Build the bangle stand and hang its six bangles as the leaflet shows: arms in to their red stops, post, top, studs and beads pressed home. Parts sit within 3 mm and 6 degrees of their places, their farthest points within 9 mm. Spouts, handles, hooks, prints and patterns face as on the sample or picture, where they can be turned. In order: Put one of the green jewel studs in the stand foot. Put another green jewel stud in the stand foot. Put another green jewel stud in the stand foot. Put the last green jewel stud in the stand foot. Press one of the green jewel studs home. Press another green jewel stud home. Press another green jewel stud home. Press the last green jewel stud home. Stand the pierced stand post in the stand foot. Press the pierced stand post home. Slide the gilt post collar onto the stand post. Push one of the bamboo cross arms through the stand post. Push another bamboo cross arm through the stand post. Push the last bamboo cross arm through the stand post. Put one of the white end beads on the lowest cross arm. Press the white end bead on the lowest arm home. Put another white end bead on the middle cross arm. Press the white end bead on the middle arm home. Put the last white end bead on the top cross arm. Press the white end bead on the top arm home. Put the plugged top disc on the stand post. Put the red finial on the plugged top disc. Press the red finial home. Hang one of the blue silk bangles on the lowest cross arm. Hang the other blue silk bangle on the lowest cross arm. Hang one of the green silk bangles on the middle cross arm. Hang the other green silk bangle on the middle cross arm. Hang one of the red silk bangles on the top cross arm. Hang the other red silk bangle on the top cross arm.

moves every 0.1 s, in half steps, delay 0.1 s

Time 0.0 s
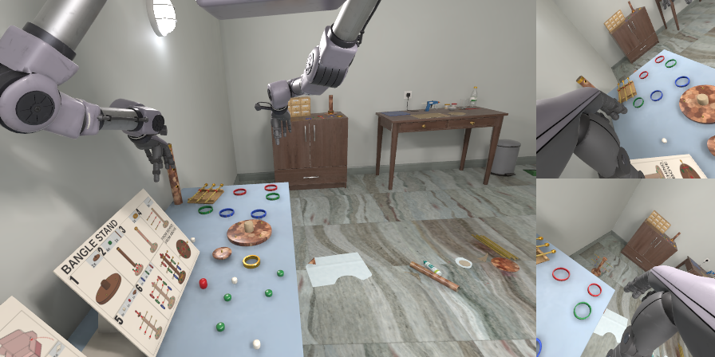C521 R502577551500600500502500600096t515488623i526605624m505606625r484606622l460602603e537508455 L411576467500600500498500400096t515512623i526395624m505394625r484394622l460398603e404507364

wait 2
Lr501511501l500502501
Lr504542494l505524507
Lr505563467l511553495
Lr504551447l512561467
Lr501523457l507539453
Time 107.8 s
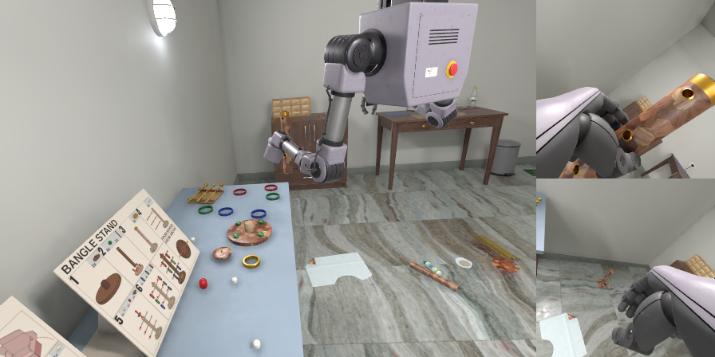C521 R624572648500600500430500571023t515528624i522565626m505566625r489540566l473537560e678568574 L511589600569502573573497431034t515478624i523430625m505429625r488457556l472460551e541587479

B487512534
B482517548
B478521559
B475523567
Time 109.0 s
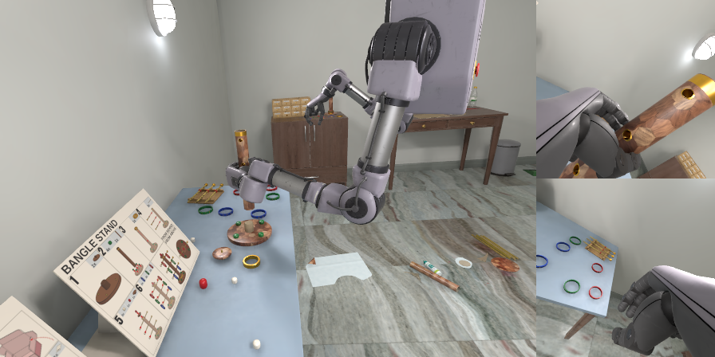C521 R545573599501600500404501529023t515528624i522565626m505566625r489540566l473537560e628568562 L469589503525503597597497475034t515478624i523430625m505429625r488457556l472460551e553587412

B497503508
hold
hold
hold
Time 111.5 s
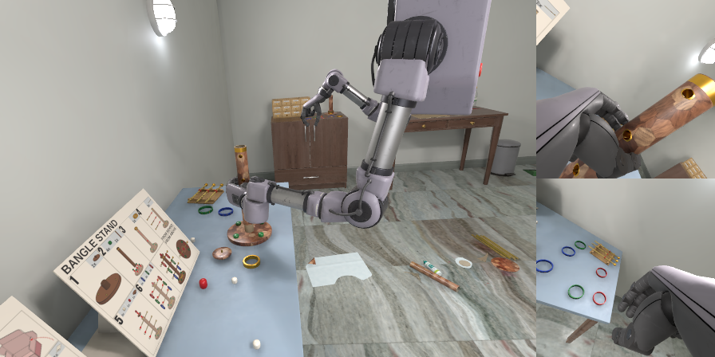C521 R543573598500600500404500527023t515528624i522565626m505566625r489540566l473537560e627568561 L469602501523501597597498477034t515478624i523430625m505429625r488457556l472460551e552586410

L500512500
L502514499
L500512500
L500508500
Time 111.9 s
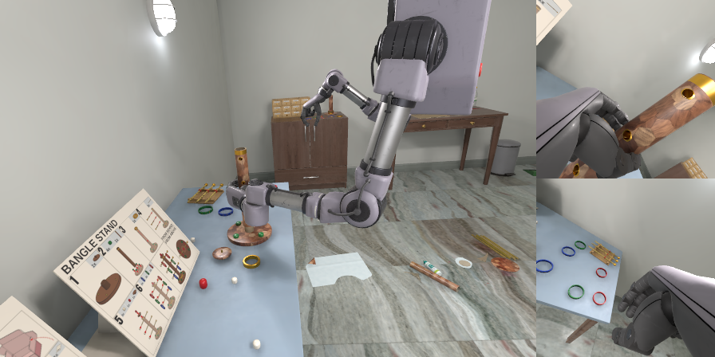C521 R543573598500600500404500527023t515528624i522565626m505566625r489540566l473537560e627568561 L469605501523501597597498477034t515478624i523430625m505429625r488457556l472460551e551586410

L500504500
hold
hold
hold
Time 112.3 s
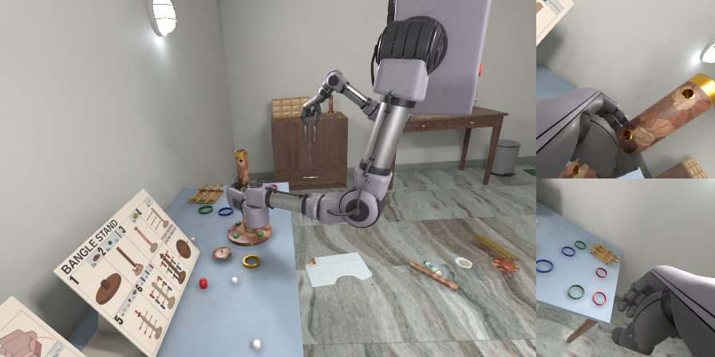C521 R543573598500600500404500527023t515528624i522565626m505566625r489540566l473537560e627568561 L469606501523501597597498477034t515478624i523430625m505429625r488457556l472460551e551586410

hold
hold
L501498502
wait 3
L500502500t506458482i498523493m500524489
L500504500
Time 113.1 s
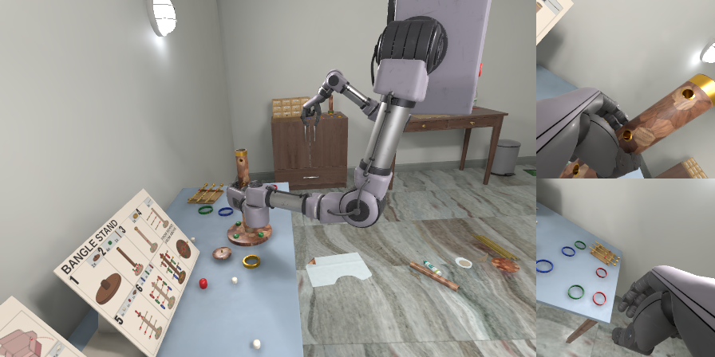C521 R543573598500600500404500527023t515528624i522565626m505566625r489540566l473537560e627568561 L469606501523501597597498477034t515478624i523430625m505429625r488457556l472460551e551586410

L498506501
L498510501
L500512500
L500512500
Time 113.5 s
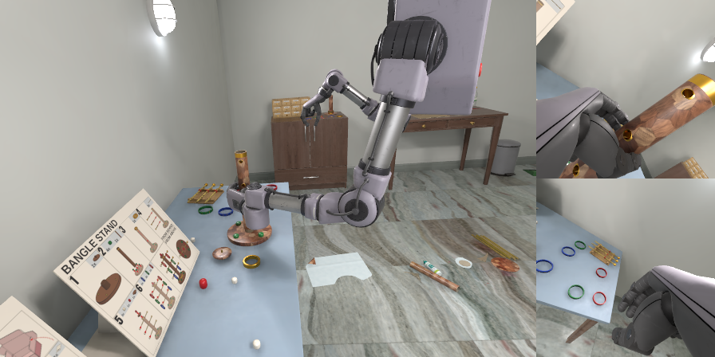C521 R543573598500600500404500527023t515528624i522565626m505566625r489540566l473537560e627568561 L469608501523501597597498477034t515478624i523430626m505429625r488457556l472460551e550586410

L500512500
L500512500
L500508500
L500506500
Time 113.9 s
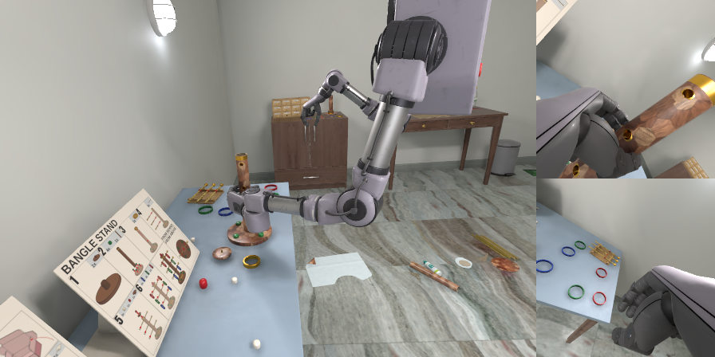C521 R543573598500600500404500527023t515528624i522565626m505566625r489540566l473537560e627568561 L469610501523501597597498477034t515478624i523430626m505429625r488457556l472460551e549586411

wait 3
Lt502477494i499512497m500513495
Lt500499500i500501500m500501500
Lt500501500i500499500m500499500
hold
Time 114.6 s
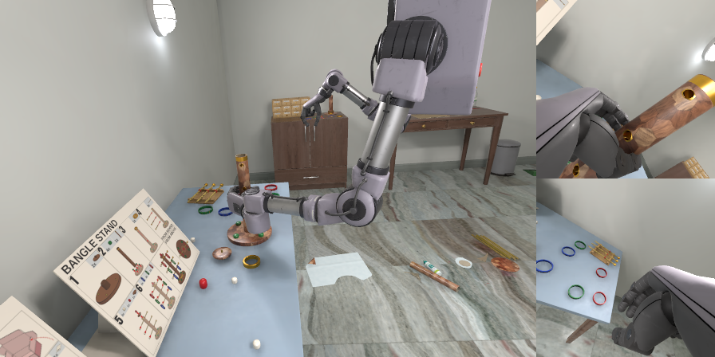C521 R543573598500600500404500527023t515528624i522565626m505566625r489540566l473537560e627568561 L469610501523501597597498477037t515481624i523429626m505428625r488457556l472460551e549586411

Lt500499500i500499500m500499500
Li500499500m500499500
Lt501503500i500495500m500495500
Lt501507500i501491500m500491500r500502505l500501504
Lt501508500m500491500r500501505l501503505
